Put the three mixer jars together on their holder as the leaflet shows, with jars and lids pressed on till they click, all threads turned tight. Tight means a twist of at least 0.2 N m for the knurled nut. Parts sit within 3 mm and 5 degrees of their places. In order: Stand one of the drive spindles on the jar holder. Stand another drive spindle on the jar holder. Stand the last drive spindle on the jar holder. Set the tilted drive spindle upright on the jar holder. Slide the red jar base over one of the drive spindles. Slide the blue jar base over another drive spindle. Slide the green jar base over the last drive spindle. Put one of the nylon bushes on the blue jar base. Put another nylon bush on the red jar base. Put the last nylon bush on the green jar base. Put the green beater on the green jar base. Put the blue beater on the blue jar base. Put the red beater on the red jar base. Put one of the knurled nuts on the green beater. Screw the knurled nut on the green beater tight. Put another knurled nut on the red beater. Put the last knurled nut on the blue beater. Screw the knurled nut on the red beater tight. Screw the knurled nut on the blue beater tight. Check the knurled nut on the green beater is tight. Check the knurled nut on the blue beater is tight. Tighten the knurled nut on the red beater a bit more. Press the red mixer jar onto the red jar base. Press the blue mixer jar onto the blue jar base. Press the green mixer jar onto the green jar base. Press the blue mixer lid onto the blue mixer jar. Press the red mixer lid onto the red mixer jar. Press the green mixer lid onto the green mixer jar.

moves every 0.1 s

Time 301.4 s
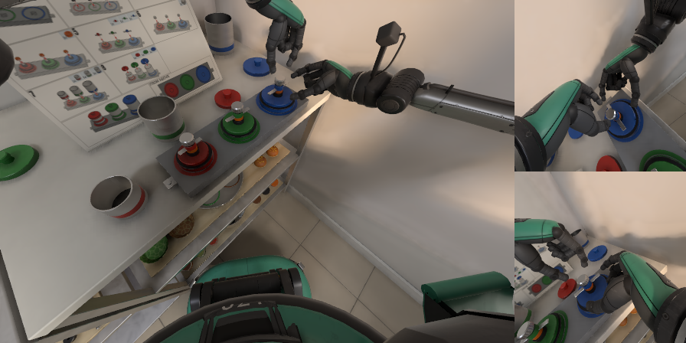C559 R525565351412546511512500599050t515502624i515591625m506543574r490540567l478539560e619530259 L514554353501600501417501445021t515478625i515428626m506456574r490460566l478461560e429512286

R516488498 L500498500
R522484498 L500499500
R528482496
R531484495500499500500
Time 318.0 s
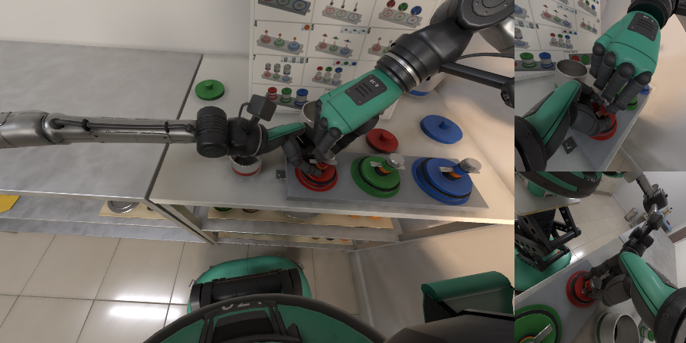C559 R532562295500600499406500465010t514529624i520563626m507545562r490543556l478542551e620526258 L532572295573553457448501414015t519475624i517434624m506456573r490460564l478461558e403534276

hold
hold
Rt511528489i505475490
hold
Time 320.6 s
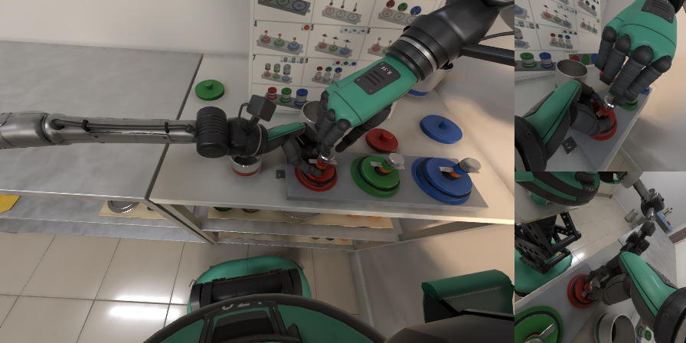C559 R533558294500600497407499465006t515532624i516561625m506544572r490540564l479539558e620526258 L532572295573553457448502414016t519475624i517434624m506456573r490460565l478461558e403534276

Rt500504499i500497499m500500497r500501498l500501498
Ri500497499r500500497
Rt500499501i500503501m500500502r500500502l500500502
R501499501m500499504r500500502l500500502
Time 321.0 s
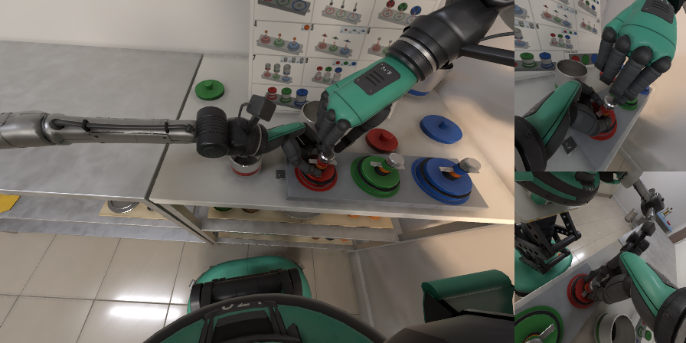C559 R533558294500600497407499465002t515534624i516559625m506543572r490540564l478540558e620526258 L532572295573553457448502414016t519475624i517433624m506456573r490460565l478461558e403534276

R501498501
R500496501m500500502r500500502l500500501
R500495500
hold
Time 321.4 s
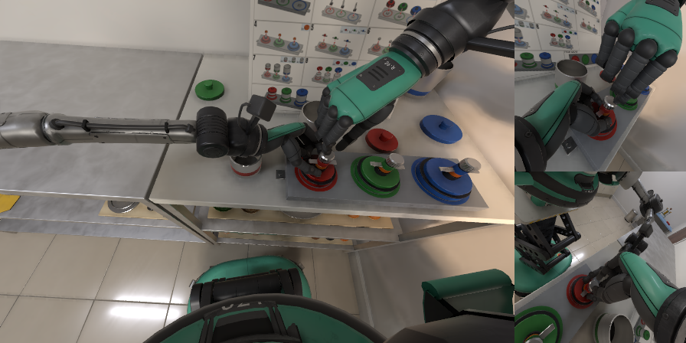C559 R533556294500600497406499465004t515533625i516561625m506543574r490541566l478540559e620526258 L532572295573553457448502414016t519475624i517433624m506456573r490460565l478461558e403534276

R501499501
hold
hold
R500500501500494500500t500497500i499503500
R500500501501486500500t500491500i499509500
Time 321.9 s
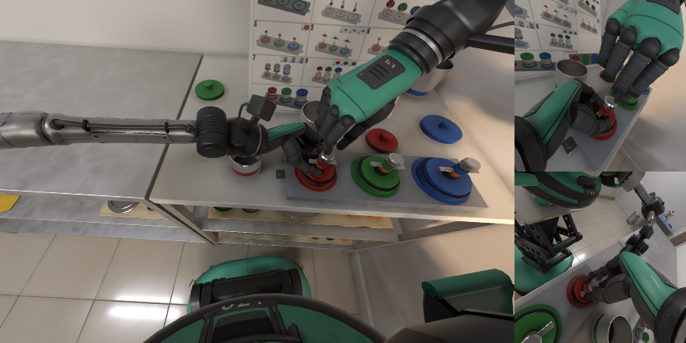C559 R533556294500600498409499459007t515531625i516563625m506543575r490541566l478540559e619526259 L532572296573553457448502414016t519475624i517433624m506456573r490460564l478461558e403534276

R499501502501479500500t500490500i499510500
R499501502500474500500
R499501501500471500500i500503500
R500501501501471501500
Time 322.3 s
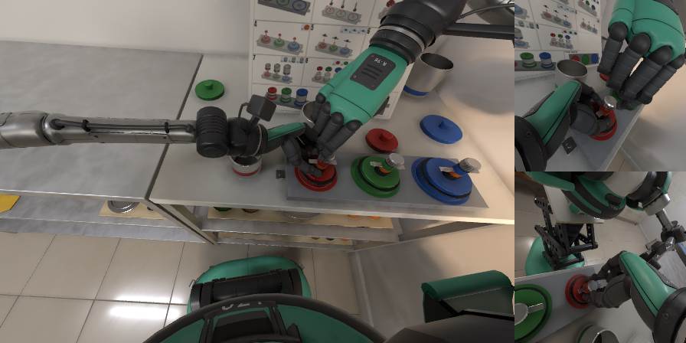C559 R533556294500600499431500428020t515523625i515571625m506543575r490541566l478540559e614528269 L532572295573553457448502414016t519475624i517433624m506456573r490460564l478461558e403534276

R500500502501472501500e484502522
R500500502500475500500
R499500502500481500500
R499501501500486500500
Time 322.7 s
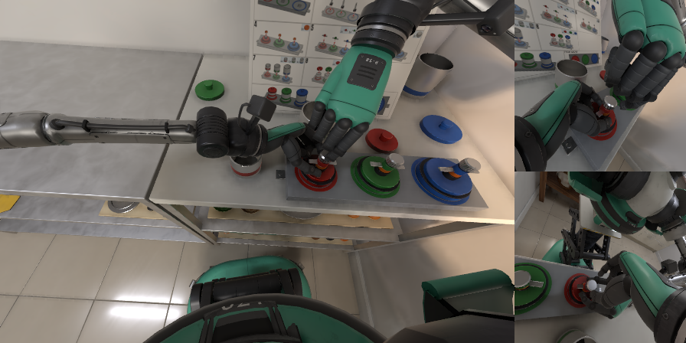C559 R532556295499600500458500409020t515523625i515571625m506543575r490541566l478540559e608529277 L532572295573553457448502414016t519475624i517433624m506456573r490460565l478461558e403534276

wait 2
R501500501500500500500
hold
R501501501t500502500
R500504501t500501500i500499500
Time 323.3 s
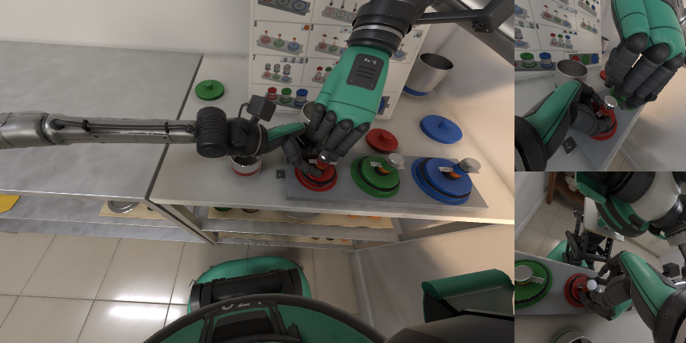C559 R532556295500600500462500408020t515523625i515571625m506543575r490541566l478540559e607530278 L532572295573553457448502414016t519475624i517433624m506456573r490460565l478461558e403534276

R500509501
R500512502i500499500
R501512501
R501510501
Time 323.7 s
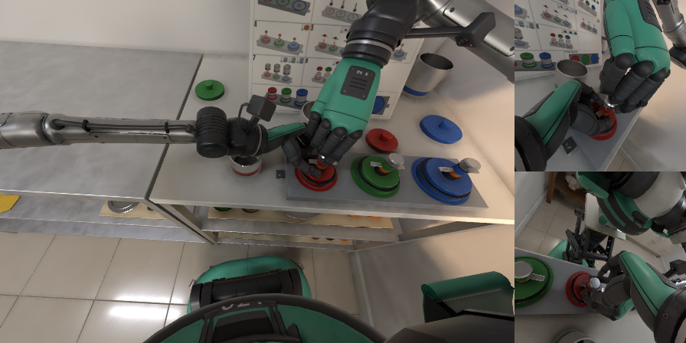C559 R532560295500600500462500408018t515524625i515570625m506543575r490541566l478540559e607531278 L532572295573553457448502414016t519475624i517433624m506456573r490460565l478461558e403534276

R500507501
R500504501
hold
hold
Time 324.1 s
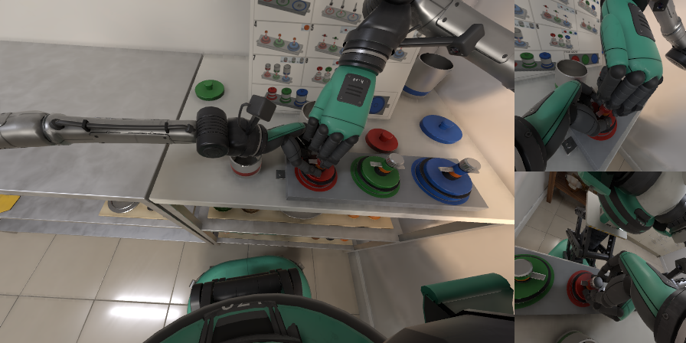C559 R532562295500600500462500408018t515524625i515570625m506543575r490541566l478540559e607532278 L532572295573553457448502414016t519475624i517433624m506456573r490460564l478461558e403534276

hold
hold
hold
R501500501
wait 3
R500500501500501499500t500505500i500495500
R500501501500502499500
Rt500505500i500495500
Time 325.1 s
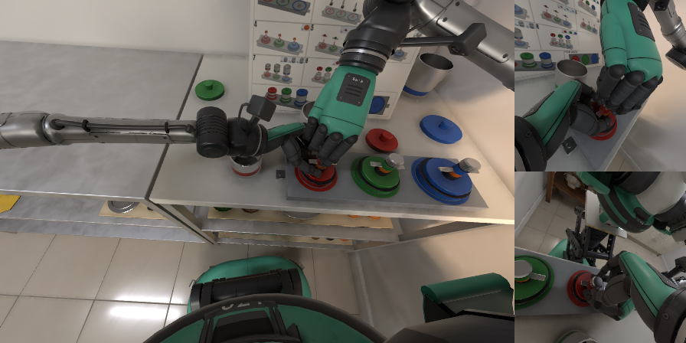C559 R532562295501600500460500408013t515528625i515568626m506543575r490541566l478540559e607532278 L532572295573553457448502414016t519475624i517433624m506456573r490460565l478461558e403534276

R501500501500502500500t500505500i499500500
R501500501500508500500t500505499i500494499
R500500501500514500500t502517494i503481494m500500497r500500498l501500499
R500501501500518500500t503528489i505470488r500500497l501500497
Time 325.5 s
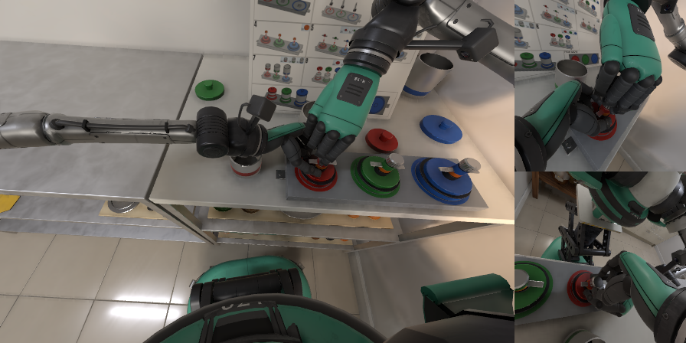C559 R532562295501600500448500415010t514530624i516566625m507543573r490541565l479540559e609531276 L532572295573553457448502414016t519475624i517433624m506456573r490460565l478461558e403534276

R501500501500519501500t505532486i506466485m500500497
R501500500500520501500t506533485i504466484m500500497r500500497l501500498e512493483
R502500500500518500500t508534484i502465482m500500497r500500497l500500498
R501500501501511500500t511534484i505466483m500500497l500500498
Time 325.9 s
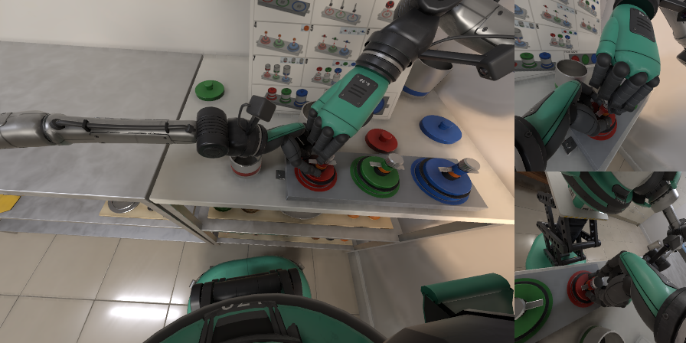C559 R532563295501600500427500431008t508532623i516564625m507543569r491540561l479540555e614530269 L532572296573553457448502414016t519475624i517433624m506456573r490460565l478461558e403534277

Rt514534484m500500497r500500497l500500498
R500500502500501500500m500500497l500501498
Rt515534484i506467484m500500497r499500497l500501498
hold
